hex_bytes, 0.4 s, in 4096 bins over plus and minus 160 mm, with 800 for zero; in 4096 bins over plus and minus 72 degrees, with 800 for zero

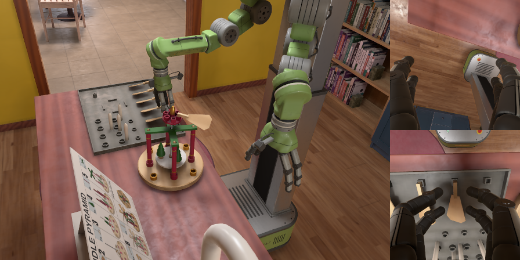R -93 802 1204, 9 100 -3, 38 -6 -92, 36, tips 18 -26 147, 18 26 147, -18 26 147, -18 -26 146. L 240 644 675, 0 100 -1, -62 1 79, 126, tips 18 74 147, 18 -74 147, -18 -74 147, -18 74 147. Base. Camera 879, 3 61 79, 100 -4 0

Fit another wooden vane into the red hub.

7E280D9C17F880E801B5A800800800800800800800800800800800800800800800800800800000800800800800800800800800800800800800800800800
